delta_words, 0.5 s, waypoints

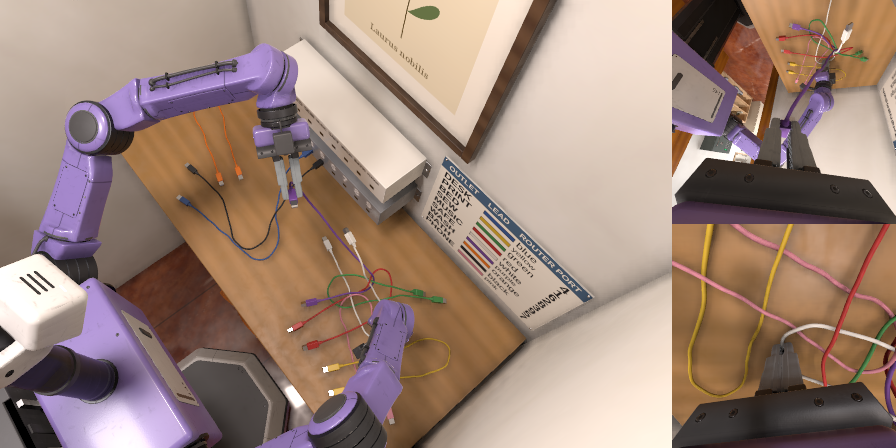R 142 1203 240, 7 99 8, -76 0 65, 4. L -72 793 418, 14 72 -68, 98 0 21, 14. Base. Camera 1220, 1 91 40, 100 -1 0

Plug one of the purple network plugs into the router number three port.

R right 0 tipaway 0 close 4 L left 53 up 81 away 43 tipnear 4 ccw 23 tipright 2 close 14 B500500500
